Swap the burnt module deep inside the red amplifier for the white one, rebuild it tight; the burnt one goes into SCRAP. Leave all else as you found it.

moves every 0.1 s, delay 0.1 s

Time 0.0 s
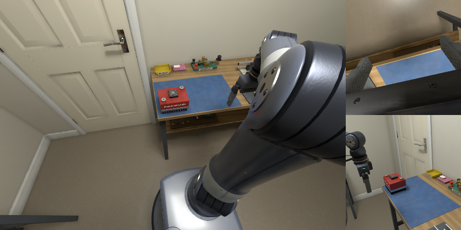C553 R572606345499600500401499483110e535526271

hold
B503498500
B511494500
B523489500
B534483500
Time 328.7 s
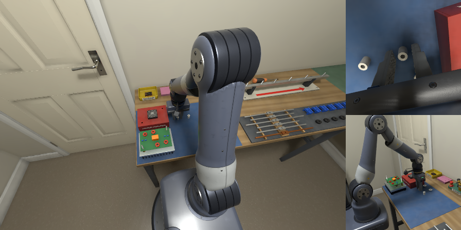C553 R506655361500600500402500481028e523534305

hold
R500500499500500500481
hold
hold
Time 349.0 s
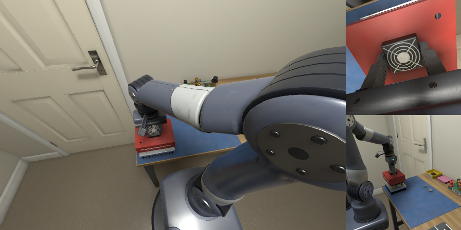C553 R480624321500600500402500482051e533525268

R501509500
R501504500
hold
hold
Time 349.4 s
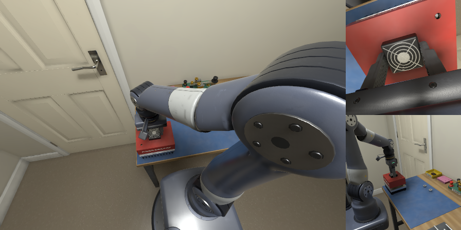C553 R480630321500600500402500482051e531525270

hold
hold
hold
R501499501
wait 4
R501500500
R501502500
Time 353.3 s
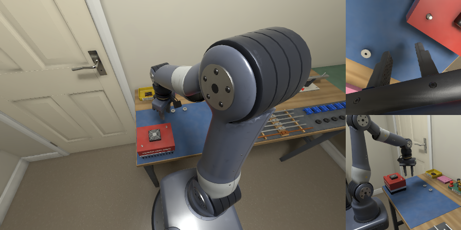C553 R491633351500600499452499412038e524528287

R516525542501470500500
R514528536501469500500
R511527528501470500500
R506522516501480500500
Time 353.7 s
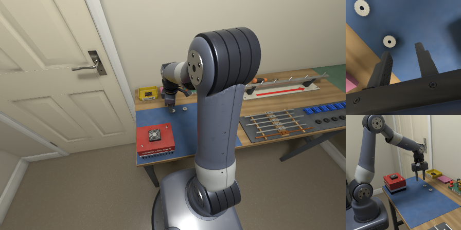C553 R498644369500600500495500400038e521534304

R503515507500492500500
R501507502
R501501500501500500500
hold
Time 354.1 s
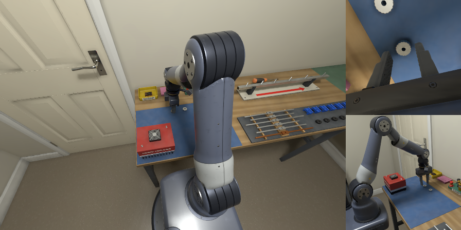C553 R500651374500600499513499401038e520538311

R500499499
hold
hold
hold
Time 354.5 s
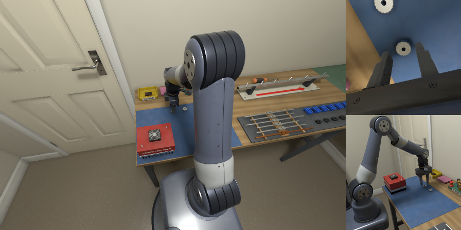C553 R500651373500600500513500401038e520537311

R500500499
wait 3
R501505499
R500511500
R500512500
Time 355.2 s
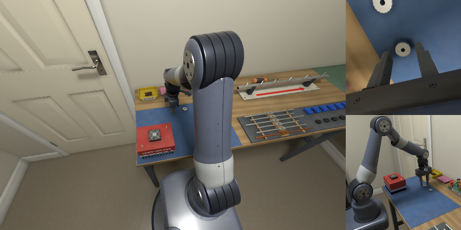C553 R500652373500600500513500401038e520538311

R500509499
R501506499
hold
hold
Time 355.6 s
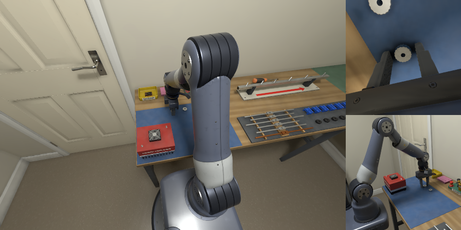C553 R500656373500600500513500401038e519539314

R500499500500500500481
hold
hold
R501500499
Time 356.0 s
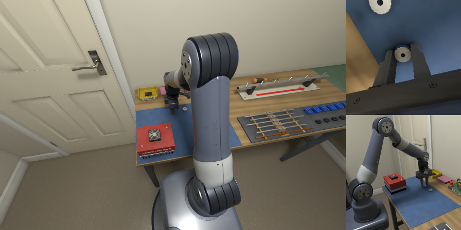C553 R500656373500600500513500401025e519539314

hold
R501500499500500500494
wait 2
R501488499500497500500
R500476497500491500500
R495468489500475500500
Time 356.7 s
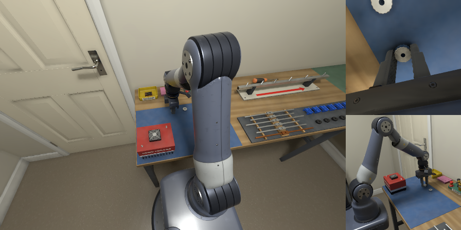C553 R500653373500600500517500401024e519539313

R490466479500461500500
R485468469500457500500
R482471462499459500500
R480476458499463500500
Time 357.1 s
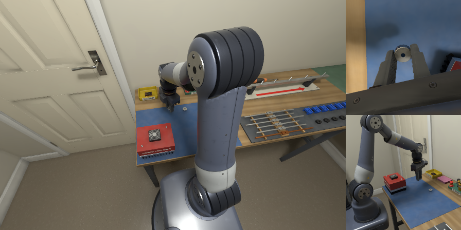C553 R494639363500600501566501425024e521532300

R480480457500466500500
R479483456500468500500
R479485456499469500500
R478487456499469500500
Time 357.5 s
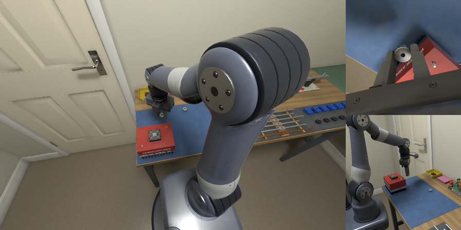C553 R485631344500600501594500467024e524527284

R478488455499468500500
R478490455499466500500
R478493455499464500500
R478497457500460501500
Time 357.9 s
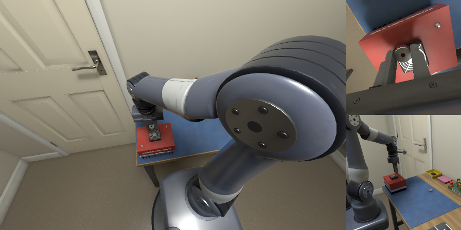C553 R477626327501600500600499509024e528525273

R479501460499458501500
R485505470499465500500
R491508483499475500500
R496509493500487501500
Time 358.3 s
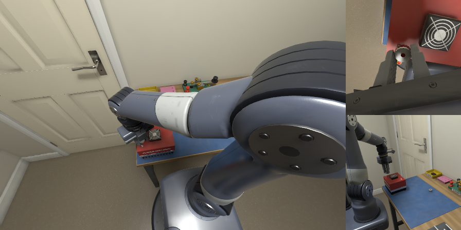C553 R468627310500600500576499565024e530525270

R499509498
R501505500500500500500
hold
hold
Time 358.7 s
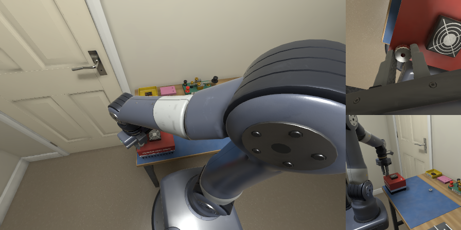C553 R468630308500600500571500571024e529525270

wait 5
R501500501
R500501501
R500503500
R501504500
R501505500
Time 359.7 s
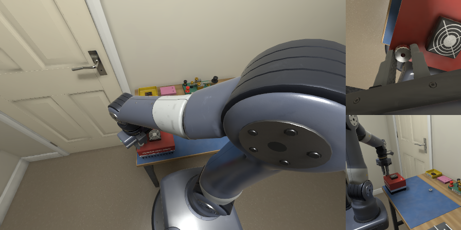C553 R467631309500600500571500571024e528525271

R501506500
R501498500
hold
hold
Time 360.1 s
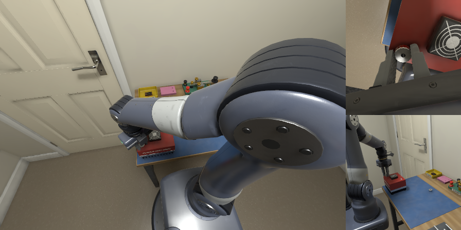C553 R468632308500600500571500571024e527525271

hold
R501495501
hold
hold
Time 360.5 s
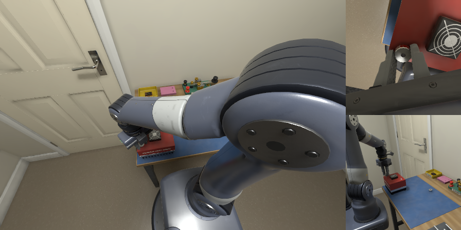C553 R468631309500600500571500571024e528525271

R501499500
hold
R501502500
R501504500
R501506500
R501505500
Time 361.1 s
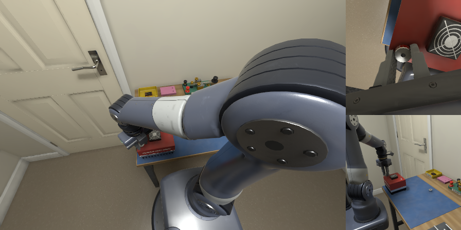C553 R468632309500600500571500571024e528525271

R501499500
hold
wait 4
R500500500500525500500
R500500500500550500500
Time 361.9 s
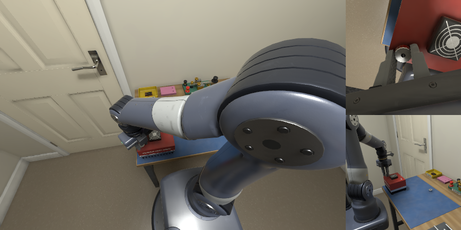C553 R468632308500600500571500571024e527525271

R500500500500559500500
R500500500500559501500
R499500501501560501500
R499500501500560500500
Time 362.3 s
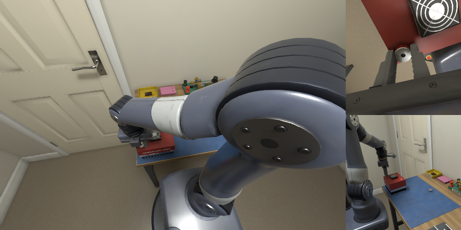C553 R467633308500600500600500497024e527525271

R499500501500560501500
R499500501500560501500
R500500501500560501500
R500500502501560501500
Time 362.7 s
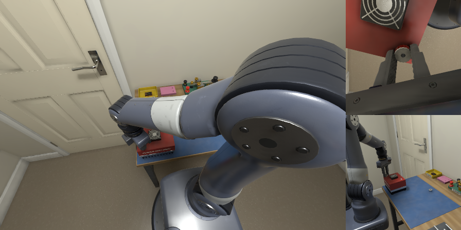C553 R467633309500600500561500420024e527525272

R500500502501561500500
R500500502501560500500
R500500502501559501500
R501500502501560501500
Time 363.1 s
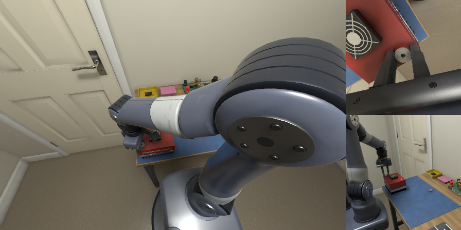C553 R467633309501600500486500401024e526525272

R501500502501560501500
R501500502501560501500
R501500502501560501500
R501500502501560500500
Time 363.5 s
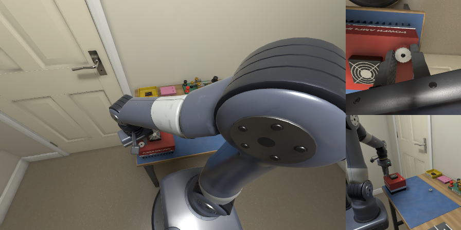C553 R467633309500600500409500458024e527525272

R502500501501561500500
R502500501501560501500
R502500501501560501500
R502500501500560501500
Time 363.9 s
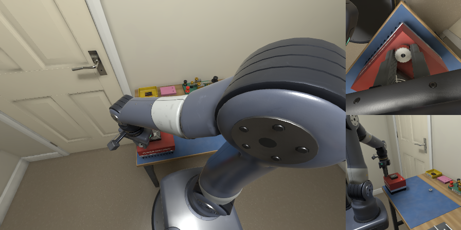C553 R468633309500600500411500545024e527525272

R501500500500560501500
R501500500501560500500
R501500500501560500500
R501500500501556500510
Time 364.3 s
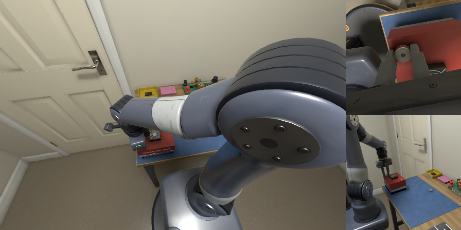C553 R468633309500600500480500598024e527525272

R501500500500536501507
hold
hold
hold
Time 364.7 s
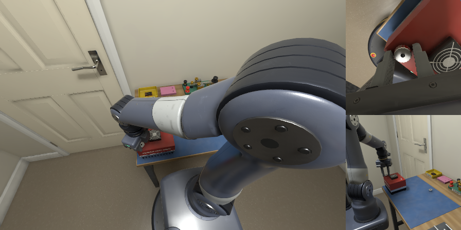C553 R468633309500600499533501594031e527525271

hold
R500499500500475499500
R500499500500450499500
R500500501500441500500
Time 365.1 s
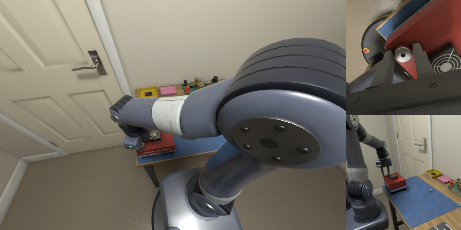C553 R467633309500600500508500600031e527525271

R501500501500440500500
R501499500500440500500
R500499500500441500500
R500500500500441500500
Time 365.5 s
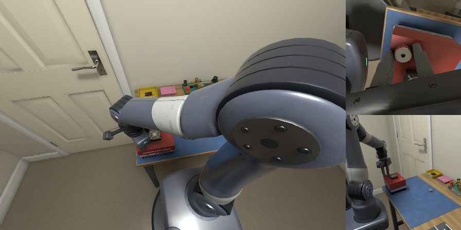C553 R467633309500600500428500569031e527525271

R500500500500440500500
R501500500500440499500
R501499501500440499500
R501499500500441500500
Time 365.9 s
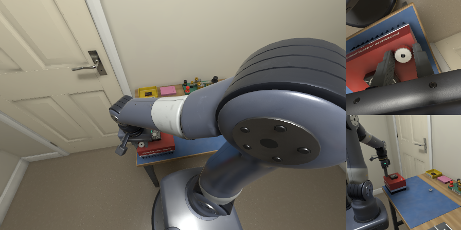C553 R467633309500600500400500497031e527525271

R501500500499440500500
R501500500500440499500
R500500500500441499500
R501499500500441500500
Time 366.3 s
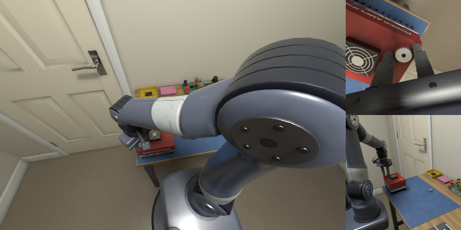C553 R467633309500600500449500414031e527525271

R501499500500440500500
R501500500500440500500
R501500500500440499500
R501500500500440499500
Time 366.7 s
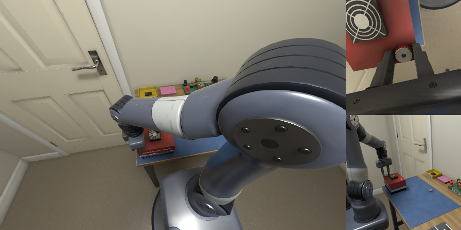C553 R467633309500600500525500403031e527525271

R500500500500440500500
R500500500500441500500
R501499500500440500500
R501499500500440499500
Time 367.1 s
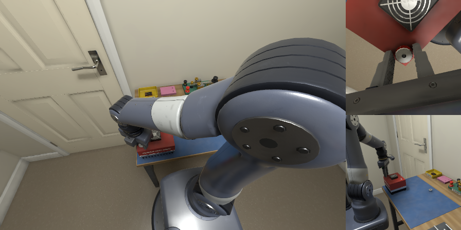C553 R467633309500600500595500469031e527525272

R501499501500440499500
R501500500500441500500
R501500500500444500488
R501500500500465500500
